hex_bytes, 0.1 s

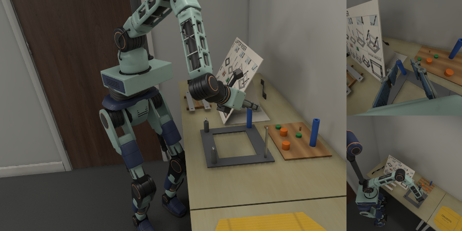R 229 442 872, 61 55 57, 68 1 -74, 45. Base. Camera 566, -5 46 89, 99 11 0

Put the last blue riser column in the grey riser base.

83487880672080A89AAC1800800800
